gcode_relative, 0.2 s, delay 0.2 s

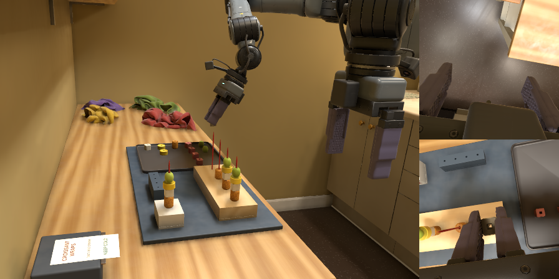R 445 -208 206, 50 1 -87, 2 -100 -1, 20. L 391 372 293, 0 0 -100, 0 -100 0, 94. Base. Camera 746 806 471, -27 -92 -30, -96 27 4

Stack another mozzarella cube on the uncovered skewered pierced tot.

T1 G91 G1 X-0.6 Y1.0 Z0.1 A0.0 B0.0 C0.0 S18.3
